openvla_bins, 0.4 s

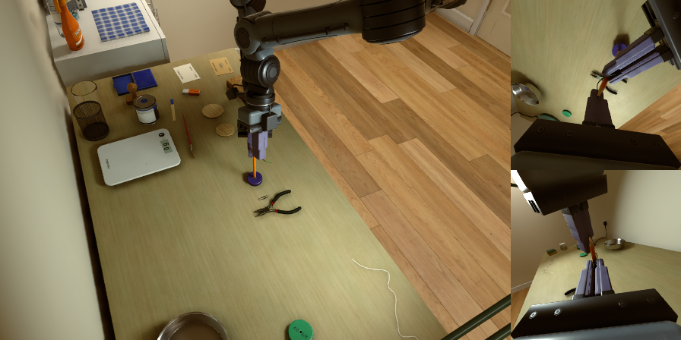R -3 -50 1012, -2 75 -66, -100 -2 2, 7. L 9 -42 958, -1 86 50, 79 -30 53, 0. Base. Camera 1611, 0 -66 -75

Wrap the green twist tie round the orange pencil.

128 128 128 128 128 128 9 128 128 128 128 128 128 35 128 128 128
